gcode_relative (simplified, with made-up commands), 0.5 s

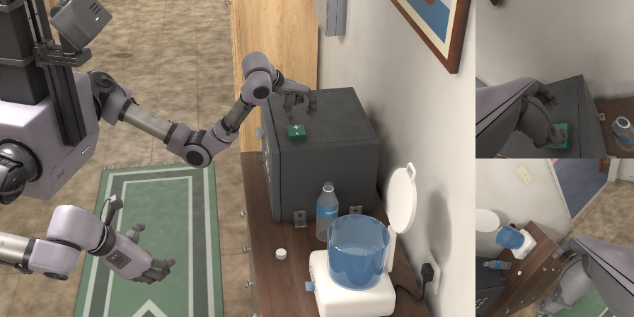R 465 -266 397, -3 86 -51, 74 -33 -59, 84, tips 15 -3 125, 25 96 125, 5 97 126, -15 97 122, -38 95 107. L 616 386 369, 16 2 -99, -62 -77 -12, 48, tips 15 -17 124, 24 -80 125, 5 -79 125, -11 -40 66, -27 -38 60. Base. Camera 993 -1064 1263, -31 76 -57, 94 34 -5

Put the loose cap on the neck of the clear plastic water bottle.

T1 G91 G1 X1.3 Y4.5 Z-10.4 A26.4 B20.6 C-11.6 S84.3
T1 M100 (middle) 0.0 -1.4 0.3
T2 G91 G1 X3.7 Y-38.2 Z-22.0 A2.8 B-2.1 C-10.4 S51.9
T2 M100 (thumb) -0.8 16.6 1.7
T2 M100 (index) 0.7 -2.8 -0.5
T2 M100 (middle) 0.0 -5.0 0.8
T2 M100 (ring) 0.0 0.0 1.2
T2 M100 (little) 0.0 0.0 1.7
